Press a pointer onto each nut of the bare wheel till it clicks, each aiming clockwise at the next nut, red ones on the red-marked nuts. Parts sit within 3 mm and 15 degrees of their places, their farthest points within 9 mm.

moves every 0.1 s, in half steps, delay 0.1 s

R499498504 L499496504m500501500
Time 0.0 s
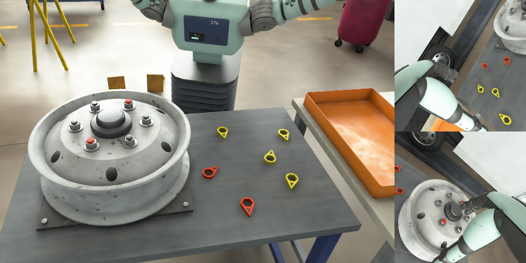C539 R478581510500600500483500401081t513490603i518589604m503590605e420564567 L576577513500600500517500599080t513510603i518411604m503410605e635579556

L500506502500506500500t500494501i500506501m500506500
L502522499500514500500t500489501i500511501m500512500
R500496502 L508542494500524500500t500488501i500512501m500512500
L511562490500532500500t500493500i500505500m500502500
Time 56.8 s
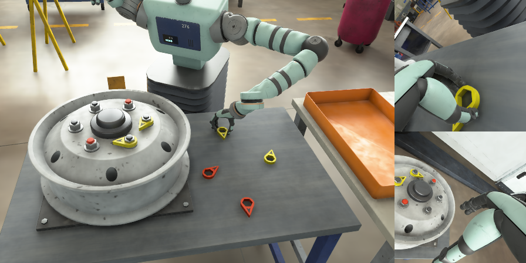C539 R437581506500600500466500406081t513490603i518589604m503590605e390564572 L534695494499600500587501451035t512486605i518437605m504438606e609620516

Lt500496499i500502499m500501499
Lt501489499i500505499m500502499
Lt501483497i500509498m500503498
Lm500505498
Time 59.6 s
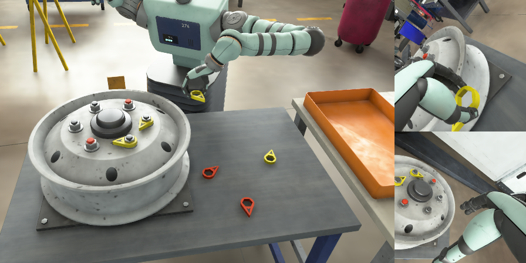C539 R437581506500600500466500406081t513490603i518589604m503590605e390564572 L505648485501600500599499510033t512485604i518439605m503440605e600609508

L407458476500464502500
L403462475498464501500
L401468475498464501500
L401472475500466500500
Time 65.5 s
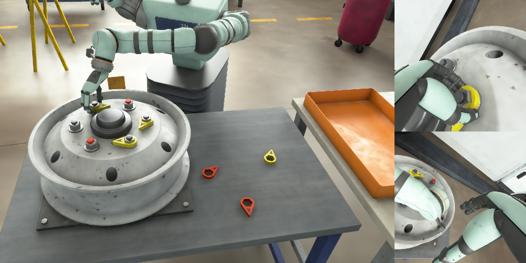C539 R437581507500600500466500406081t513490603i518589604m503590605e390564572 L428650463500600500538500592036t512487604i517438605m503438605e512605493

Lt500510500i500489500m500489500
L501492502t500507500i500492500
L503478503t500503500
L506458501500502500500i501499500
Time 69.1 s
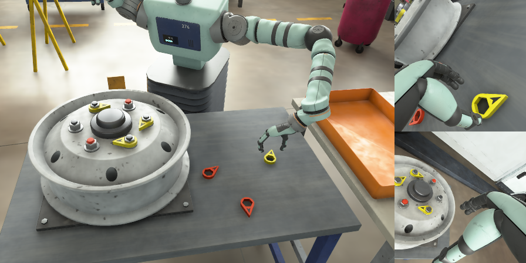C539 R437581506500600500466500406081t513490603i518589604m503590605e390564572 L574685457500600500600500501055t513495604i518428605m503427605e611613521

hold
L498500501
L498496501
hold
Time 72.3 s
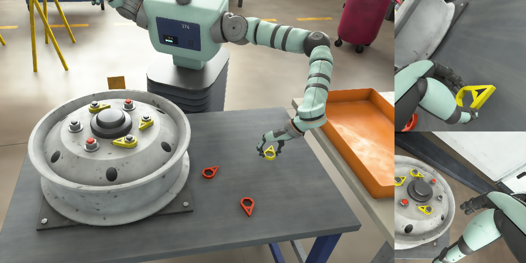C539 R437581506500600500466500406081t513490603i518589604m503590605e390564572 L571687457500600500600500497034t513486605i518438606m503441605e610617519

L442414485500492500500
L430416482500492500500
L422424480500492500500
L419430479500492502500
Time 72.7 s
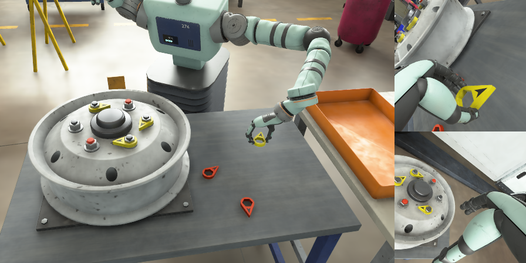C539 R437581506500600500466500406081t513490603i518589604m503590605e390564572 L557669453501600500600499503034t513486605i518438606m503441605e609613518

L417434477500492502500e469506459
L413438478500492500500e460506453
L409440477500492500500e453506449
L407444476500492502500e445502447
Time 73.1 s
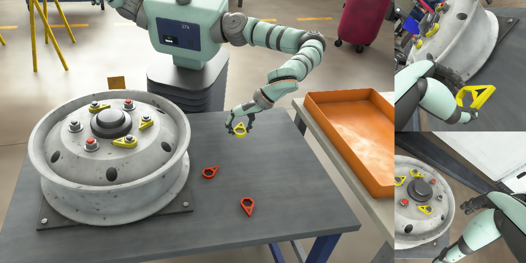C539 R437581506500600500466500406081t513490603i518589604m503590605e390564572 L539656447501600500600499509034t513486605i518438606m503441605e602614509

L407450476500492502500
L405454476498492501500
L403458475498492500500
L402460473500492500500
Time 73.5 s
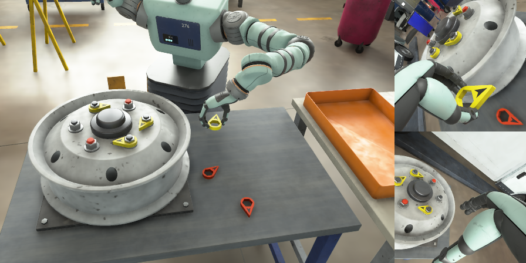C539 R437581506500600500466500406081t513490603i518589604m503590605e390564572 L521647442500600500599500514034t513486605i518438606m503441605e590613498

L402462473500492502500
L401466475498492501500
L399470474498492501500
L407476476498492501500
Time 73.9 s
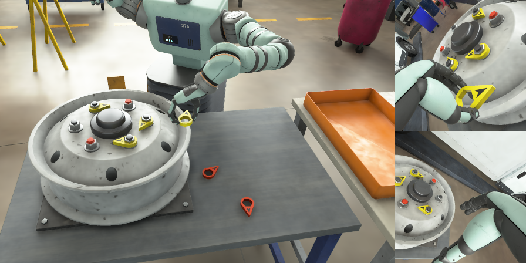C539 R437581506500600500466500406081t513490603i518589604m503590605e390564572 L496638435500600500598500520034t513486605i518438606m503441605e571612489

L419484479498492500500
L440492485498492500500
L463498491498494501500
L483500496
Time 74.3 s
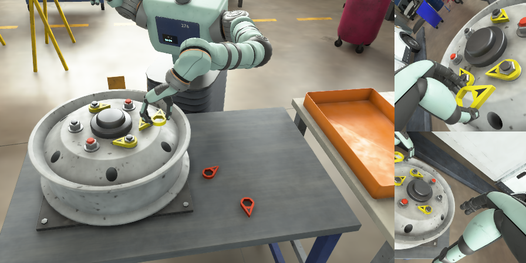C539 R437581506500600500466500406081t513490603i518589604m503590605e390564572 L481635430501600500597499525034t513486605i518438606m503441605e553609485

hold
hold
hold
hold
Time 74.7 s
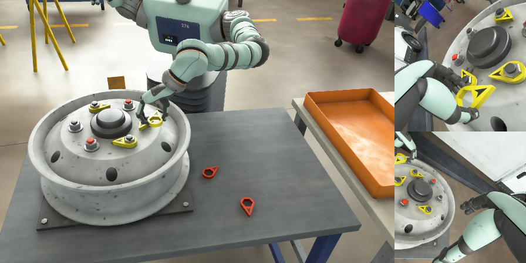C539 R437581506500600500466500406081t513490603i518589604m503590605e390564572 L479636429500600499596500526034t513486605i518438606m503441605e551609485

hold
hold
L501498504
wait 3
L501498502 B501500494
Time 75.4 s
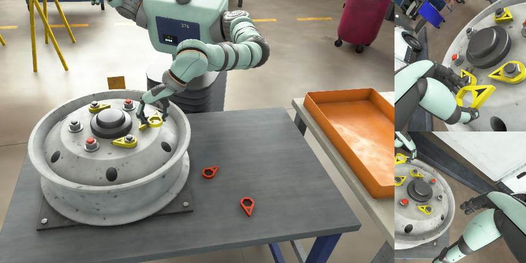C539 R437581506500600500466500406081t513490603i518589604m503590605e390564572 L479636430500600499596500526034t513486605i518438606m503441605e551610485

B503502481
B505503464
B508504450
B509504440
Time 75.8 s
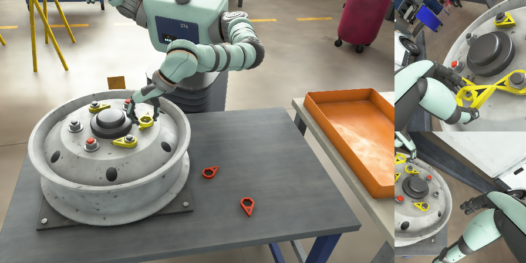C539 R432581509500600500461500408081t513490603i518589604m503590605e389564577 L470636430499600499598501521034t513486605i518438606m503441605e544610481

B510505435
B510505435
B509504441
B507503452
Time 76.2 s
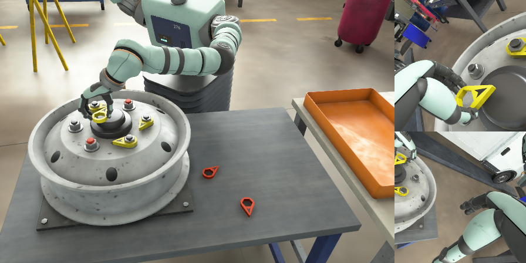C539 R415581519500600500444500417081t513490603i518589604m503590605e386564594 L437636434500600500600500502034t513486605i518438606m503441605e521610470

B505503466
B502502483
hold
hold
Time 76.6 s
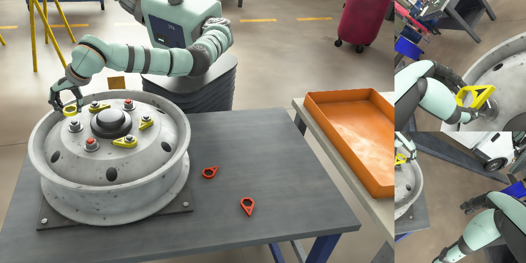C539 R406581526500600500436500424081t513490603i518589604m503590605e386564604 L419636439500600500600500491034t513486605i518438606m503441605e506610466

hold
hold
hold
hold
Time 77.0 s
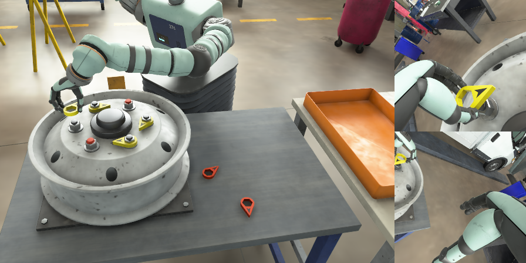C539 R407581526500600500436500423081t513490603i518589604m503590605e386564604 L420636439499600500600500491034t513486605i518438606m503441605e506610466

hold
L503512503500496500500
L503530503500492500500t502484497i500510498m500505499
L504538501t502480496i500513497m500506498
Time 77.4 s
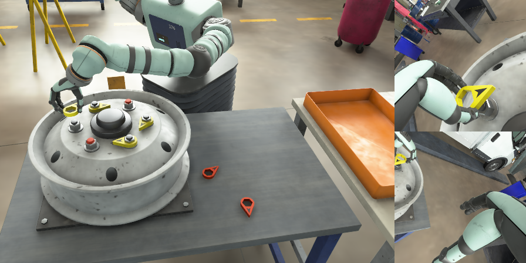C539 R407581526500600500436500423081t513490603i518589604m503590605e386564604 L420637439500600500600500492034t513486605i518438606m503441605e507610466

L504536501t502479496
L501530502t502479495i499514496m500508497
L501522502m500508498
L501510502
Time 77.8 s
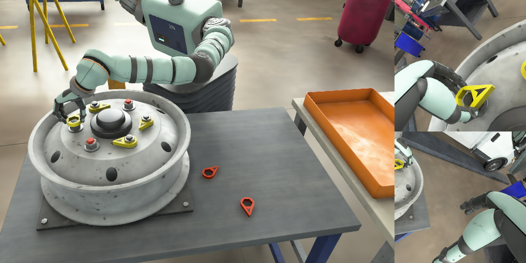C539 R407581526500600500436500423081t513490603i518589604m503590605e386564604 L420646439500600500600500495033t513485605i519439605m503441605e509615465

Lt501485497i499510498m501505499
hold
Lt500485497
L501498502t500482496i499512497m500506498
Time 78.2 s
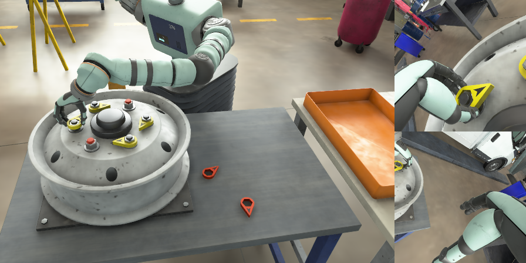C539 R407581526500600500436500423081t513490603i518589604m503590605e386564604 L420648439500600500600500495033t514486605i518439605m503441606e509616465

L501506502t501477494i499515496m500508497
L501516502500498500500t501476494
L502522500i499515496
L502522500
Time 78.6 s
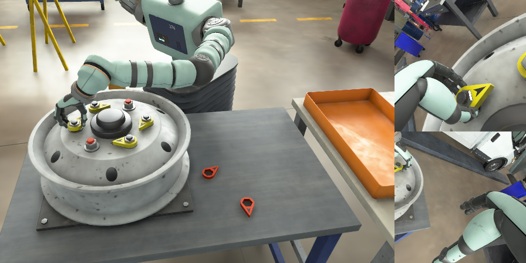C539 R407581526500600500436500423081t513490603i518589604m503590605e386564604 L420649439500600500600500495032t514485604i519439605m502442606e509617465

L500526500t501474493i499517496m501509498
L500530500t502471491i498519495m501511497
L500532498t503468490i498520494m502512497
L500530498
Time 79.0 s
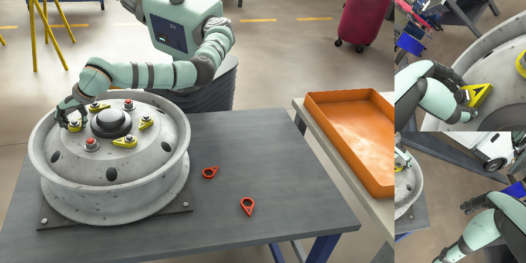C539 R407580527500600500436500423081t513490603i518589604m503590605e386564604 L420651439498600499600502496031t513485604i519440605m502442605e509618465

L500520498
L502510499
L502502499
L502496499
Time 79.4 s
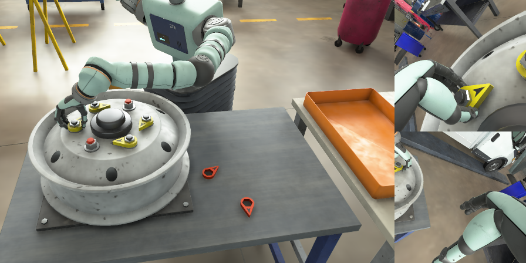C539 R407581526500600500436500423081t513490603i518589604m503590605e386564604 L420650439499600499600501496031t513485604i518440605m503442605e509618465

L502496500
hold
hold
hold
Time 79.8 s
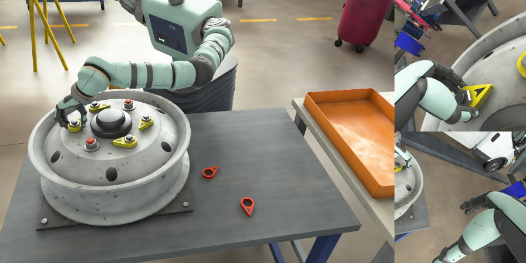C539 R407581526500600500436500423081t513490603i518589604m503590605e386564604 L420650439500600500600500495031t514486605i518441605m503442605e509617465

Lt501475493i499515496m500508497
L502500500t500491499i500505499m500503499
Lt500501500i500499500m500499500
Lt500501500
Lt500502500i499499500m500498500
Lt500502500i499498500m500498500
Lt500504500i500495500m500493500
Lt499508500i500488500m500488500
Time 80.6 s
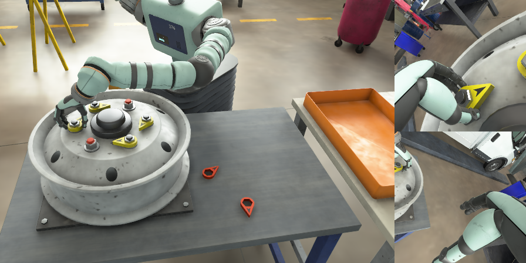C539 R407581526500600500436500423081t513490603i518589604m503590605e386564604 L420650439500600500600500495037t514489605i518437605m503440606e509617465

Lt499506500i500490500m500489500
L501494502t499503500i500494500
L505480503i500499500
L510464502
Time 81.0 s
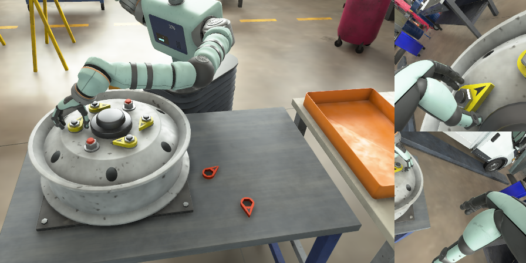C539 R407581526500600500436500423081t513490603i518589604m503590605e386564604 L420650439500600500600500496055t513495605i518427606m503428606e509617465

L526446503t500499500
L547434502
L572434500e555466493
L586438501
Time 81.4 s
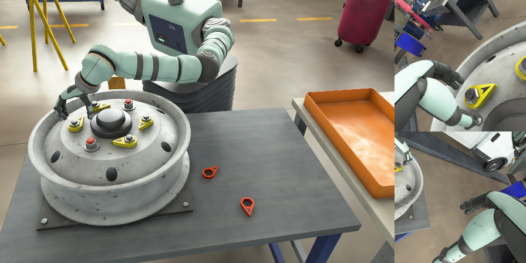C539 R407581526500600500436500423081t513490603i518589604m503590605e386564604 L424642439500600500600500496055t513495605i518427606m503427606e514612464

L597446502
L601456501
L603464499
L605468500
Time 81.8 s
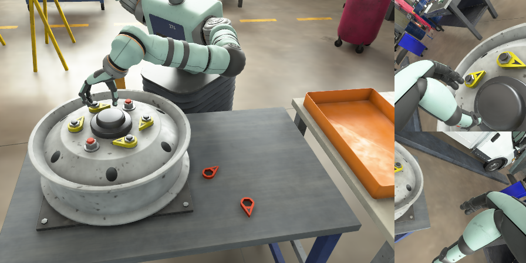C539 R407581526500600500436500423081t513490603i518589604m503590605e386564604 L445629439499600499600501496055t513494605i518427606m503427606e533607464

L607472500502502499500
L607476500502504499500
L607482500500508498500
L607488500500512498500
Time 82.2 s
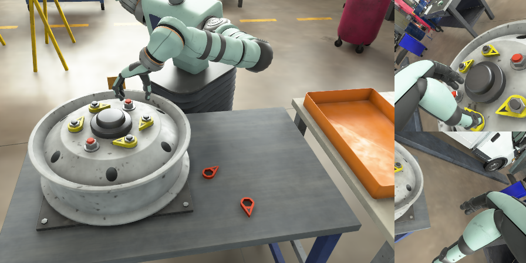C539 R407581526500600500436500423081t513490603i518589604m503590605e386564604 L468623438499600500600501494055t513494605i518427606m503427606e552604468

L609492501500514498500
L603498501502514499500
L576500501502510499500
L549504500500506498500
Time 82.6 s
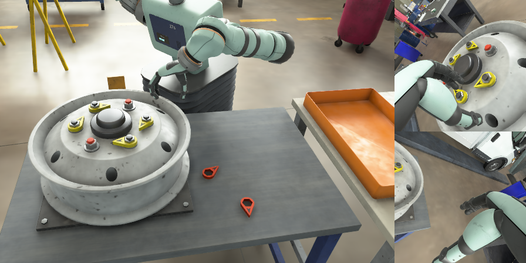C539 R407581526500600500436500423081t513490603i518589604m503590605e386564604 L492622438499600500599501485055t513494605i518427606m503427606e567601477

L535506501500504498500
L532506502500504500500
L532504504500506500500e512520503
L534504504500506498500e508542494
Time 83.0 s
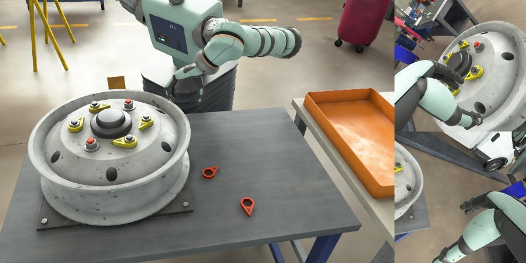C539 R407581526500600500436500423081t513490603i518589604m503590605e386564604 L501623438499600500598501481055t513494605i518427606m503427606e573599481

L547518502500506498500e515550498
L562530501500508500500e524554504
L569542503500510500500e526566504
L569562505500512500500e525580506
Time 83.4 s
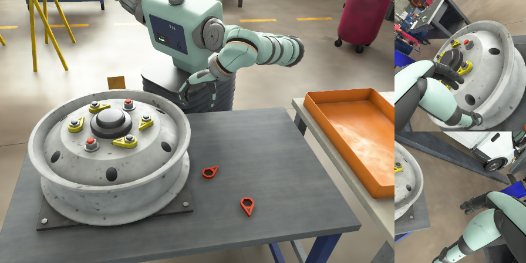C539 R407581526500600500436500423081t513490603i518589604m503590605e386564604 L509626437500600500597500477055t513494605i518427606m503427606e577608481

L558582507500514500500e521580507
L540594506500514498500e514574510
L523602506500514498500e506570508
L509604506500514498500e495570503
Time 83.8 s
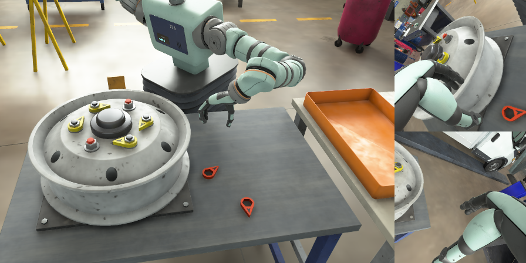C539 R407581526500600500436500423081t513490603i518589604m503590605e386564604 L523645438499600500594501467055t513494605i518427606m503427606e582625484

L499604504500514498500e487572501
L491602504498514500500e480570499
L486600505498514500500e475568500
L484586504498514500500e473558499
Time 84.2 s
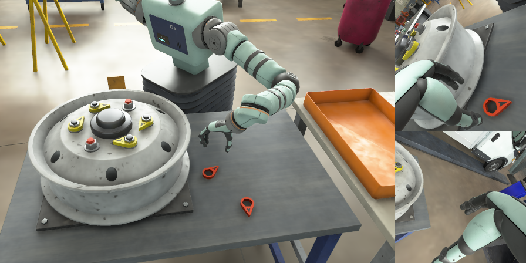C539 R407581526500600500436500423081t513490603i518589604m503590605e386564604 L524666438500600501591500458055t513494605i518427606m503427606e580641485

L484570504500514500500e472550497
L489548503500512500500
L493528504500508500500
L497512503498504500500
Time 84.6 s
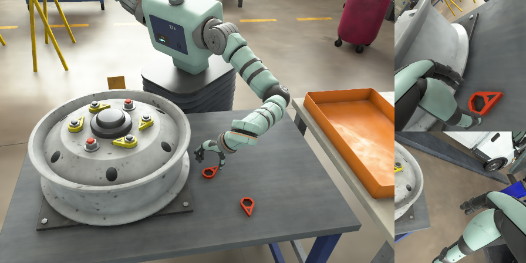C539 R407581526500600500436500423081t513490603i518589604m503590605e386564604 L521685438500600501585501448055t513494605i518427606m503427606e575652485

hold
hold
hold
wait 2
L499494504
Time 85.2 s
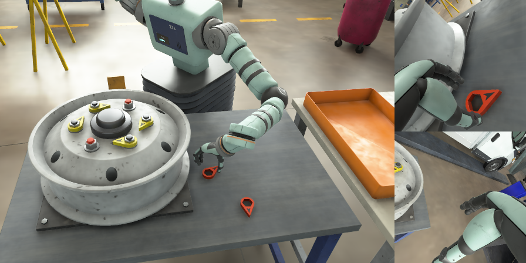C539 R407581526500600500436500423081t513490603i518589604m503590605e386564604 L520687438500600500584500446055t513494605i518427606m503427606e575653485

L497494503
hold
hold
L501500502t500501500m500501500
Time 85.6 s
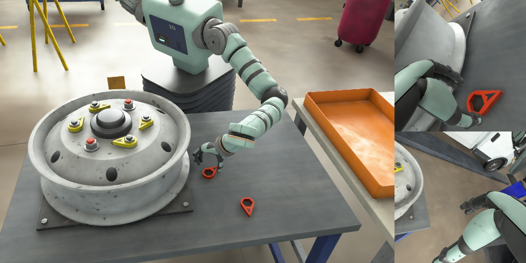C539 R407581526500600500436500423081t513490603i518589604m503590605e386564604 L520687438500600500584500446055t513494605i518427606m503427606e575653485

L501514502500502500500t500496500i500504500m500505500
L499526504500504500500
L499528504i500504500m500505500
L500524502t500496500i500505500m500506500
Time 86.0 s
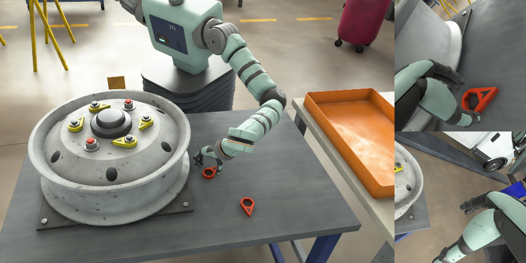C539 R407581526500600500436500423081t513490603i518589604m503590605e386564604 L520691438500600500583500445048t513492605i518430606m503431606e574655485

L500514502t500496500m500506500
L501504502t500496500i500505500m500506500
L501500504t500496500i500505500m500506500
Lt500496500i500506500m500506500
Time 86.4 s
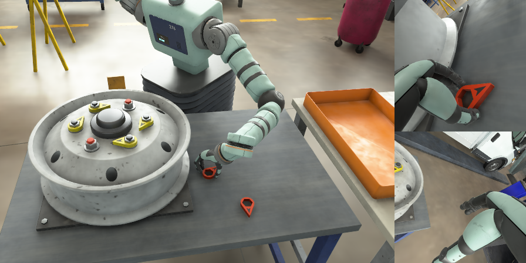C539 R407581526500600500436500423081t513490603i518589604m503590605e386564604 L520695438500600500583500445039t513488605i518435606m503438606e573657486

L500496502t500501500i500503500m500506500
Lt500496499i499503499m500502499
Lt500489498i499505498m500502498
Lt501482497i499508498m501503498
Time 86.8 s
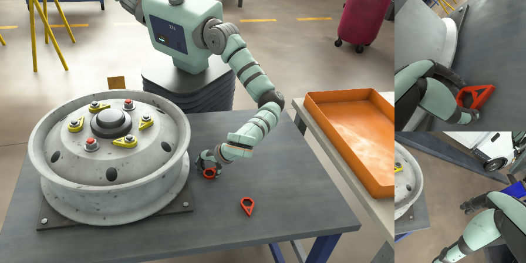C539 R407581526500600500436500423081t513490603i518589604m503590605e386564604 L520695438500600500583500445035t513488605i518439605m503442606e573657486

hold
Lt501484497i500510498m500506498
L501494502t500486497
L503482503t500487498i500509499m500506499
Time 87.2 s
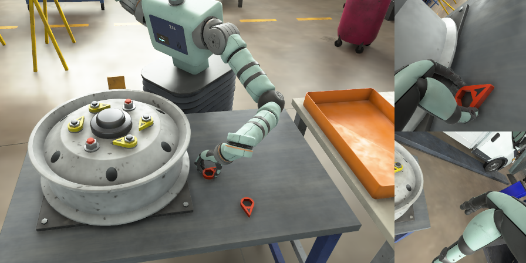C539 R407581526500600500436500423081t513490603i518589604m503590605e386564604 L520695438500600500583500445033t513486604i518438605m503441605e573657486

L508464502t500490499i500507499m501505499
L516440502500490500500t500492499i499505499m501504499
L520420501500478500500t500492499i499504499
L521406499500472500500e532452506
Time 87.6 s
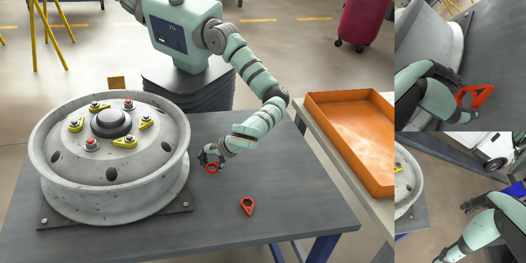C539 R407581526500600500436500423081t513490603i518589604m503590605e386564604 L522686438500600500586500450034t513486605i518439605m503441605e576652486

L519398499500470500500t500490499i500505499e528450505
L513394499500468500500i500506499
L503394497502466500500t501489498
L489396493502466500500
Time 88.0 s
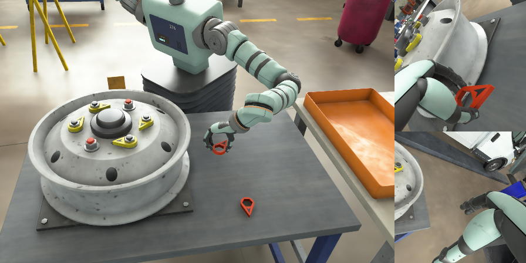C539 R407581526500600500436500423081t513490603i518589604m503590605e386564604 L526666437500600500595500468034t513486605i518439605m503441605e583641487

L471402491500468500500
L450414487500468500500
L432428485500468502500
Re498502500 L415446485500468502500e464452470
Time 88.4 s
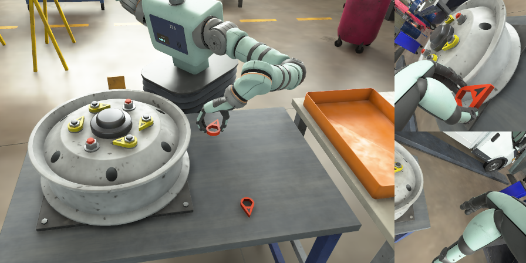C539 R407581526500600500436500423081t513490603i518589604m503590605e386564604 L518644434500600501600500496033t513486604i518439605m503441605e583627485

L405460484498468501500e457458464
Re499504496 L403470484498466501500e448476462
L401478483500466502500e437504455
L397482484500468502500e425514452
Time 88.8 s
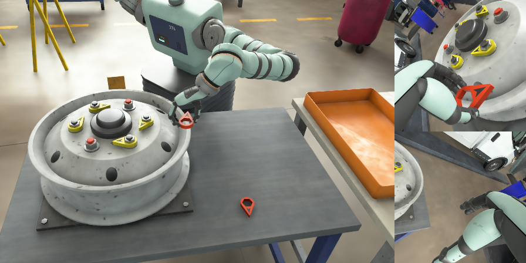C539 R407581526500600500436500424081t513490603i518589604m503590605e386564604 L497636430500600501598499521033t513486604i518439605m503441605e574617478

L397488484498468501500e419518455
L394488486498468501500
L392494487498468501500
L392496487498468500500
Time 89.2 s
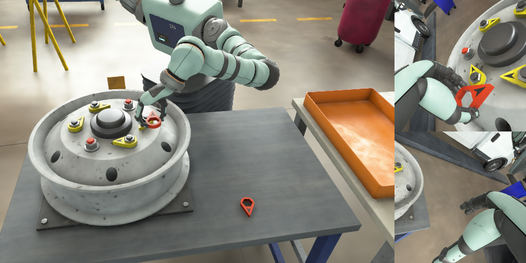C539 R407581526500600500436500423081t513490603i518589604m503590605e386564604 L475634426500600501590500544033t513486604i518439605m503441605e557620468

L392496487498468500500
L394498486498468501500
L396500488496468501500
L405500490496466499500
